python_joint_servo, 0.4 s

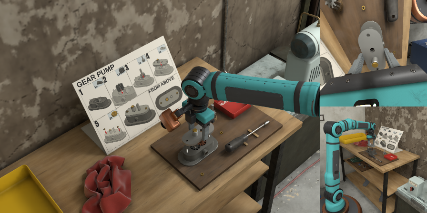R joints -1 5 97 0 79 -70, 704 13 120, 0 0 -100, -95 32 0, 58. Camera 241 895 1190, 42 -60 -69, -85 -52 -7
arm.servo_j([-0.021, 0.082, 1.685, 0.000, 1.374, -1.223])
arm.gripper.move(0.058)

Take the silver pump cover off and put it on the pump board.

arm.servo_j([-0.002, 0.140, 1.609, 0.001, 1.392, -1.242])
arm.gripper.move(0.040)
